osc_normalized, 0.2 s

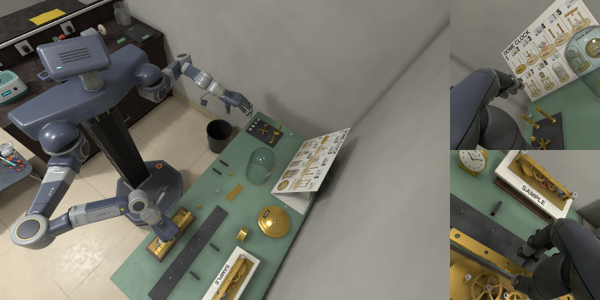R 535 -179 110, 5 2 -100, 100 -3 5, 10, tips 15 31 125, 24 56 126, 7 56 126, -10 41 59, -22 41 53. L 438 418 257, 35 20 -91, -89 -21 -39, 96, tips 15 12 123, 21 -106 124, 4 -106 125, -13 -107 122, -28 -104 102. Base. Camera 780 -259 1108, -27 46 -85, 80 59 7

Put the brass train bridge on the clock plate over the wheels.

[-0.103, 0.004, -0.023, 0.003, -0.020, 0.002, 1.00, 0.000, 0.000, 0.000, 0.000, 0.000, 0.000, 0.000, 0.000, 0.000, 0.000, 0.000, 0.000, 0.000, 0.000, 0.000, 0.000, 0.000, 0.000, 0.000, 0.000, 0.000, -1.00, 0.000, 0.000, 0.000, 0.000, 0.000, 0.000, 0.000, 0.000, 0.000, 0.000, 0.000, 0.000, 0.000, 0.000, 0.000, 0.000, 0.000, 0.000]
